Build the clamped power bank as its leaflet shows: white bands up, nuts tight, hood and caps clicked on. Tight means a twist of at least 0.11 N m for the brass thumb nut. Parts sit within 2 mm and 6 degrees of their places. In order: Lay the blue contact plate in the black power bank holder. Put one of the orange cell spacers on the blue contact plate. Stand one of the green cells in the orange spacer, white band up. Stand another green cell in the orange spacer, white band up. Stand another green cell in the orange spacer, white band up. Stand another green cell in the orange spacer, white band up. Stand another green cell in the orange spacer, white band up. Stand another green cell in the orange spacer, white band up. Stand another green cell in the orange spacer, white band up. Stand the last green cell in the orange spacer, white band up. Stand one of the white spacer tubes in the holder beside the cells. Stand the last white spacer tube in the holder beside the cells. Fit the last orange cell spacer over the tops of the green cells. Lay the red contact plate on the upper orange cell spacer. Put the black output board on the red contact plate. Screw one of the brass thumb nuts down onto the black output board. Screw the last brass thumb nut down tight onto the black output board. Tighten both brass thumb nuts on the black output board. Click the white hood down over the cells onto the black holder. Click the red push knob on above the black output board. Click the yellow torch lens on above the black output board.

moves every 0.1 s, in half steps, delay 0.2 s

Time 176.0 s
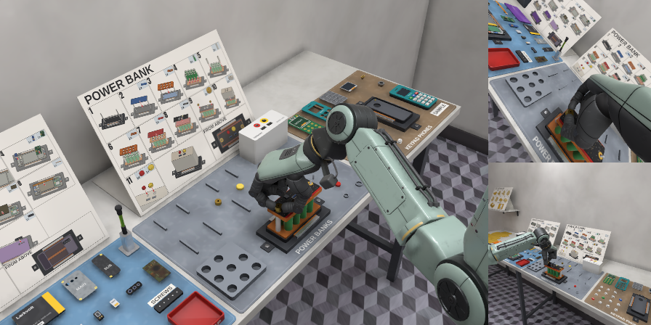C538 R514683445500600500407500537004t522539629i524570631m508554578r487550569e579638361

R503496490t500498500
R503498482t500496500i499502499
R509500490t500497500i499503499
R516500505t500499500
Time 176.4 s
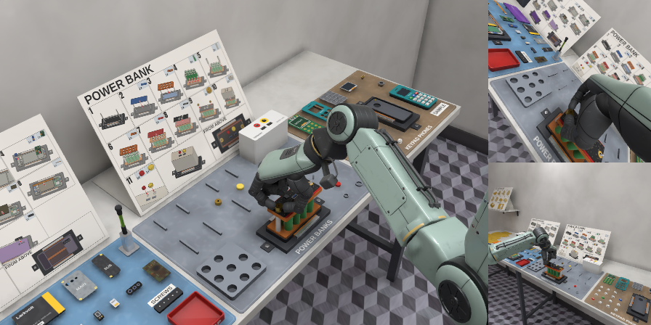C538 R515682444500600500407500536007t522538628i524573631m508554578r487550569e579638359

R517500515i500499499
R519502519
R523502515i501495499
R521502511i501494499
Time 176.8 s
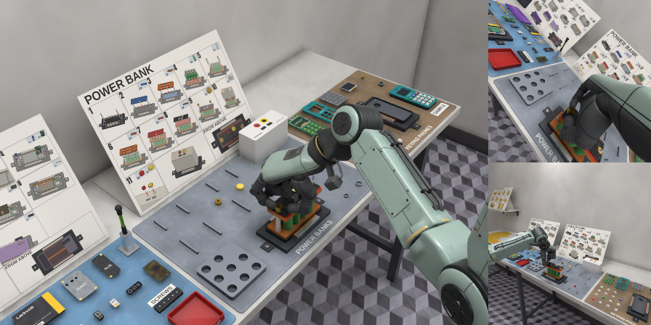C538 R517682445500600500407500536011t522536628i523579631m508554578r487550569e579638360

R491502510i501493498
R462500508i501494498
R462498498
R477500487i499502500m500499503r500499503
